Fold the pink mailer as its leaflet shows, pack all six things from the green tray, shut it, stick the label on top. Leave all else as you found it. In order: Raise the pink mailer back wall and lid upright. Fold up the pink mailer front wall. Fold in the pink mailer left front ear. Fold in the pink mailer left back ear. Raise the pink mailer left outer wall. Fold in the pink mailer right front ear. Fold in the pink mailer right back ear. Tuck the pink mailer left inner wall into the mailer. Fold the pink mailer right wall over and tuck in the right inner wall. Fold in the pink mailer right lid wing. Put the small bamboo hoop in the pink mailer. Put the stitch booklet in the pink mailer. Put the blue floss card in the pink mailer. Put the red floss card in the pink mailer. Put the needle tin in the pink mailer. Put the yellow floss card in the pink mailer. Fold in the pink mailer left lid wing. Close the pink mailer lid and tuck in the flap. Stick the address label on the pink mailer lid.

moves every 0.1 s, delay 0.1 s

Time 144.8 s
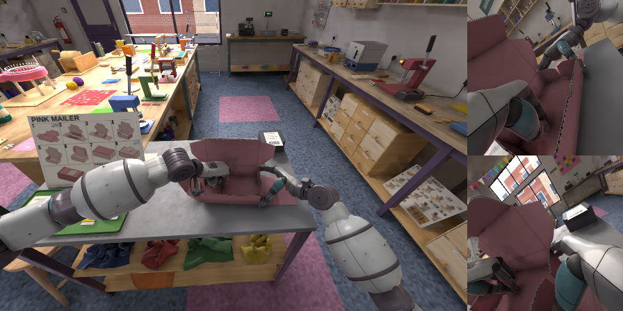C542 R524640366409542502503502600119t493474640i537647646m505648652e611644234 L486644366504599513421512440000t518447651i525436655m509445579e365595285 E500542

hold
hold
hold
Rt500498499i501502499m500502500
Rt500497498i501504497
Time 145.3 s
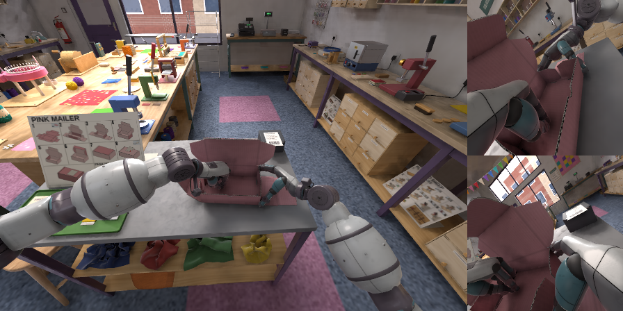C542 R524640366409542503504502600119t492474640i535650644m505648652e611644234 L486644366505599513421512440000t518447651i525436655m509445579e365595285 E500542

Ri502504497
Ri503501499
Rt499500500i505499501
Rt495502499i506498501
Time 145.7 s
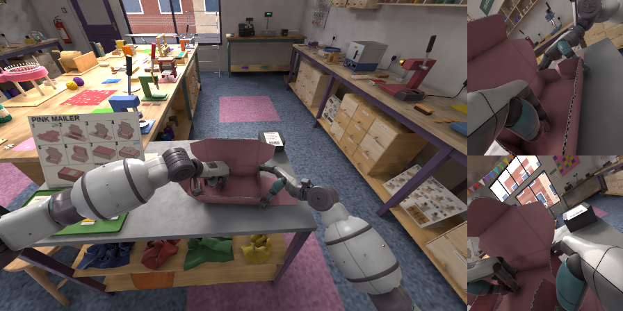C542 R523640366409542503504501600119t491471638i534654641m505650651e611644233 L486644366505599513421512440000t518447651i525436655m509445579e365595285 E500542

hold
hold
Rt495503499i497495504
Ri495494504
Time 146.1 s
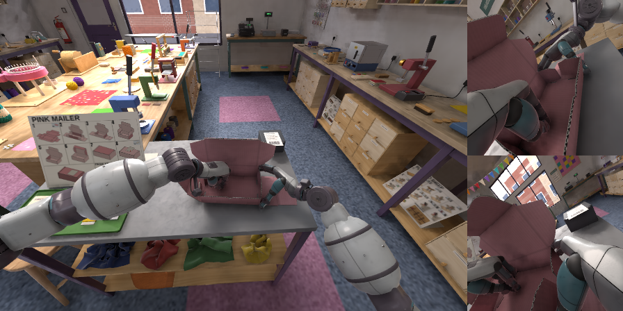C542 R523640366409542503504501600119t486473637i538654641m505650651e611644233 L486644366505599513421512440000t518447651i525436655m509445579e365595285 E500542

Ri494494504
Rt498500500i495493504
R498504502t497501500i498493505
R497504501499502500500t496501499i502492505
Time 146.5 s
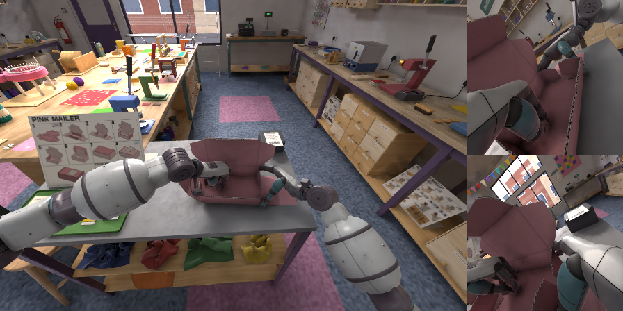C542 R523639366409542503504500600119t482476637i532653642m505650651e611644234 L486644366505599513421512440000t518447651i525436655m509445579e365595286 E500542

R497503500499505500500t497497497i505493505
R496503499500507500500t499497498i507491506
R496502499501508500500t503498500i507491505
Rt506497501
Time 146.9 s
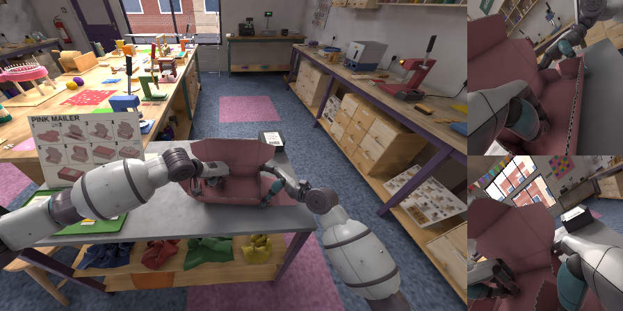C542 R523639366410542509511501599119t479475635i537651643m505650651e609646231 L486644366505599513421512440000t518447651i525436655m509445579e365595285 E500542

R497502501501503500500
hold
Rt506503504i493501499
R497501501501500500500t505503504i495501500
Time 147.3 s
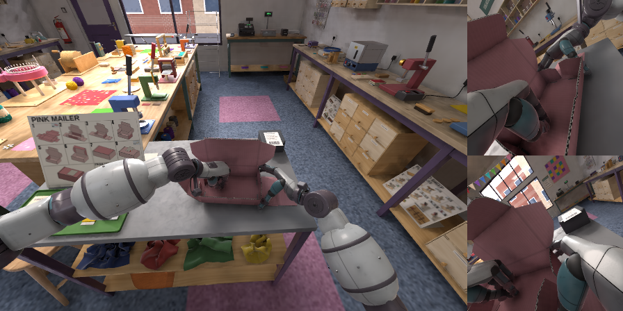C542 R523639366410542512514501599119t481473635i540650644m505650651e606647228 L486644366505599513421512440000t518447651i525436655m509445579e365595285 E500542

R498504502500497500500t501500501i499500500
R499507504500494500500t500498499i504499501
R501509504500493500500t499497497m500501499
R501509503500493500500t499496497i503498501m500502499
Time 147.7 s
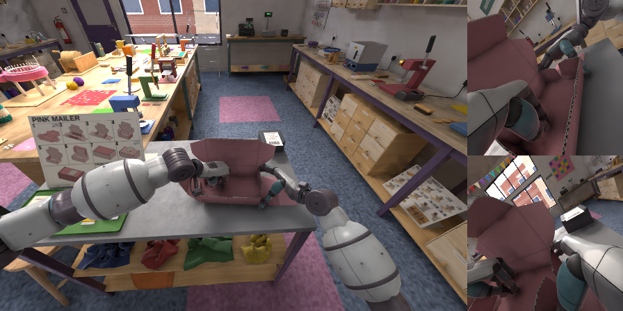C542 R523640365410542508509500600119t483474636i538655641m505650651e609646230 L486644366505599514421512440000t518447651i525436655m509445579e365595286 E500542

R500508503499495500500t498498497
Rt510496499i498499500m500499498
Rt520491498i494497498m500500495
Rt530486495i493499496m500507491
